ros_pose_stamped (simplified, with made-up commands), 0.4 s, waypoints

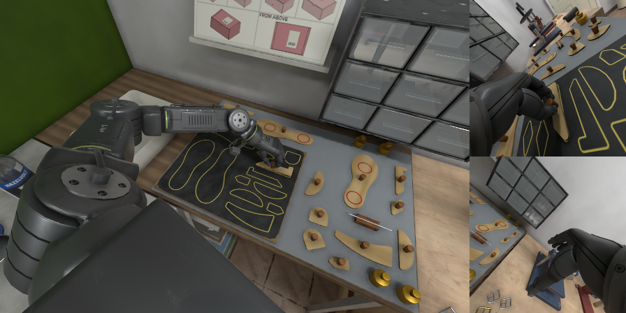R 399 -340 292, 33 9 -94, 91 24 34, 81, tips 13 -10 103, 18 89 104, 3 90 105, -11 90 102, -24 88 86. L 503 218 48, 9 -17 -98, -46 87 -19, 10, tips 13 -28 104, 20 -51 105, 6 -52 105, -9 -36 48, -18 -35 43. Base. Head 40 52. Camera 110 48 613, 47 40 -79, 64 -77 0
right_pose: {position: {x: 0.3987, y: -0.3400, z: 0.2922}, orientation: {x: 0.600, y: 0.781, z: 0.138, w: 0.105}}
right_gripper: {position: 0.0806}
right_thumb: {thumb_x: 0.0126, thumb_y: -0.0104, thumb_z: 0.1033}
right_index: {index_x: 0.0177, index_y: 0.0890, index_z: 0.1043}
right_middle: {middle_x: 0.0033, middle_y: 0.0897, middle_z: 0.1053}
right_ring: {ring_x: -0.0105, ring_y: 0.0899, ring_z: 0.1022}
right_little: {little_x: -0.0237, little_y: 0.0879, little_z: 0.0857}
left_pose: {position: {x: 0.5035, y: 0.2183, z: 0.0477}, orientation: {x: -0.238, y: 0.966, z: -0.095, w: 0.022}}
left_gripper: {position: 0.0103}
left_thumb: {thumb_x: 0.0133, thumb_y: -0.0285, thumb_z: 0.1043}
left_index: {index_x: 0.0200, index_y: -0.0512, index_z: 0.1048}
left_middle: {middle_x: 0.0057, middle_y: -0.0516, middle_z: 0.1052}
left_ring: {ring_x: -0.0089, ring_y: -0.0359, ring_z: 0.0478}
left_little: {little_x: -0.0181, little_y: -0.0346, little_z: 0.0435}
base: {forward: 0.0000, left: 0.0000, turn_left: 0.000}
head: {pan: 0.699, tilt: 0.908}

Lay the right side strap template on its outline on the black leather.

right_pose: {position: {x: 0.3985, y: -0.3401, z: 0.2922}, orientation: {x: 0.600, y: 0.781, z: 0.138, w: 0.106}}
right_thumb: {thumb_x: 0.0125, thumb_y: -0.0103, thumb_z: 0.1033}
right_ring: {ring_x: -0.0106, ring_y: 0.0899, ring_z: 0.1022}
left_pose: {position: {x: 0.5033, y: 0.2185, z: 0.0431}, orientation: {x: -0.239, y: 0.966, z: -0.095, w: 0.020}}
left_gripper: {position: 0.0000}
left_thumb: {thumb_x: 0.0123, thumb_y: -0.0366, thumb_z: 0.1023}
left_index: {index_x: 0.0191, index_y: -0.0472, index_z: 0.1037}
left_middle: {middle_x: 0.0055, middle_y: -0.0467, middle_z: 0.1033}
left_ring: {ring_x: -0.0091, ring_y: -0.0361, ring_z: 0.0476}
left_little: {little_x: -0.0181, little_y: -0.0356, little_z: 0.0424}
